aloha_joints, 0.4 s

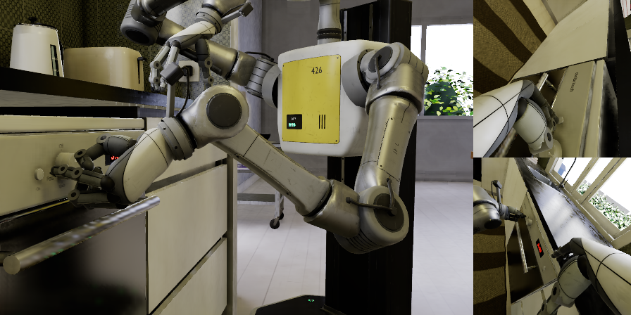R joints 106 42 -65 113 -102 98 -88, 487 17 912, 0 0 -100, 100 0 0, 104, tips 9 -10 133, 25 112 135, 7 113 135, -11 113 131. L joints 33 24 -7 100 26 -66 134, 804 250 768, 71 -71 -7, -45 -53 72, 0, tips 22 -47 87, 19 -49 133, 6 -47 80, -11 -44 72. Torso joints 456. Camera 961 905 836, -56 -83 -7, -83 56 0
[0.570, 0.413, -0.118, 1.753, 0.457, -1.155, 2.341, 0.00, 0.022, -0.047, 0.087, 0.019, -0.049, 0.133, 0.006, -0.047, 0.080, -0.011, -0.044, 0.072, 1.842, 0.728, -1.129, 1.968, -1.782, 1.710, -1.537, 1.00, 0.009, -0.010, 0.133, 0.025, 0.112, 0.135, 0.007, 0.113, 0.135, -0.011, 0.113, 0.131, 0.456]

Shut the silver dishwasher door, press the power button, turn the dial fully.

[0.441, 0.395, -0.104, 1.972, 0.430, -1.187, 2.398, 0.00, 0.023, -0.048, 0.087, 0.018, -0.051, 0.134, 0.006, -0.047, 0.081, -0.011, -0.044, 0.071, 1.843, 0.727, -1.128, 1.966, -1.781, 1.710, -1.538, 1.00, 0.009, -0.010, 0.133, 0.025, 0.112, 0.135, 0.007, 0.113, 0.135, -0.011, 0.113, 0.131, 0.456]
